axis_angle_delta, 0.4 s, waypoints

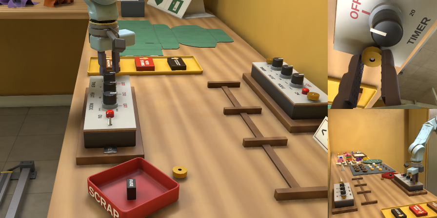R 550 131 82, 0 0 -100, -83 -56 0, 24. Camera 571 -777 398, 12 90 -42, 99 -12 3

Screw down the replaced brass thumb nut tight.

position: -0.2 1.0 0.0; rotation: 0.00 0.00 -1.00 50.1; gripper: 1.4
